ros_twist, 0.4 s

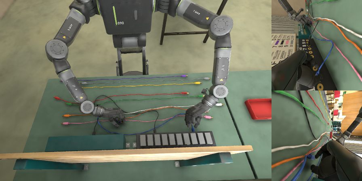R 591 -68 17, 59 40 -70, -55 83 1, 11, tips 15 28 125, 15 66 126, 6 44 71, -10 40 65, -22 39 59. L 636 323 61, 72 -4 -69, 4 100 -2, 9, tips 15 -29 124, 15 -64 125, 7 -43 74, -10 -40 66, -21 -39 60. Base. Camera 832 32 809, -50 -1 -87, 4 100 -3

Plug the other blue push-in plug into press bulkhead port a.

right_twist: {linear: {x: -0.005, y: -0.005, z: 0.042}, angular: {x: 0.01, y: 0.00, z: 0.16}}
right_gripper: {position: 0.002}
right_thumb: {thumb_x: -0.001, thumb_y: 0.013, thumb_z: -0.004}
right_index: {index_x: 0.001, index_y: -0.012, index_z: -0.004}
right_middle: {middle_x: 0.000, middle_y: 0.000, middle_z: 0.006}
right_ring: {ring_x: 0.000, ring_y: 0.000, ring_z: 0.000}
right_little: {little_x: 0.000, little_y: 0.000, little_z: 0.000}
left_twist: {linear: {x: 0.000, y: 0.000, z: 0.000}, angular: {x: 0.00, y: 0.00, z: 0.00}}
left_gripper: {position: 0.009}
left_thumb: {thumb_x: 0.000, thumb_y: 0.000, thumb_z: 0.000}
left_index: {index_x: 0.000, index_y: 0.000, index_z: 0.000}
left_middle: {middle_x: 0.000, middle_y: 0.000, middle_z: 0.000}
left_ring: {ring_x: 0.000, ring_y: 0.000, ring_z: 0.000}
left_little: {little_x: 0.000, little_y: 0.000, little_z: 0.000}
cmd_vel: {linear: {x: 0.000, y: 0.000}, angular: {z: 0.000}}
